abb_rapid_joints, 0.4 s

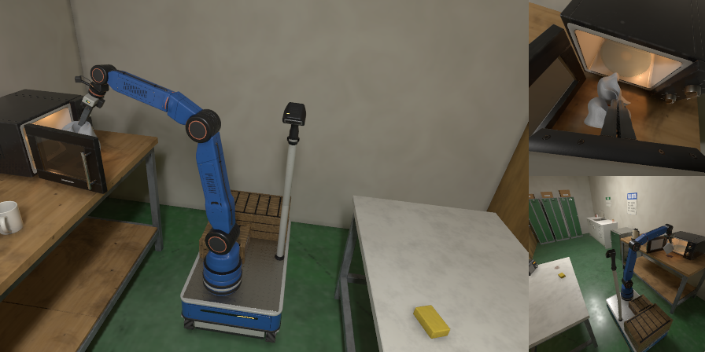R joints 100 5 72 8 72 161, 187 -766 1086, 4 -52 -85, -99 -14 5, 3. Camera 1583 225 1691, -87 -8 -48, -12 99 7
MoveAbsJ [99.7,4.9,72.0,7.6,72.2,160.9], vmax, fine, tool0;
g_MoveTo 3.0;

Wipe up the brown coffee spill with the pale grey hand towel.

MoveAbsJ [99.6,6.1,82.2,7.3,62.1,160.3], vmax, fine, tool0;
g_MoveTo 4.8;
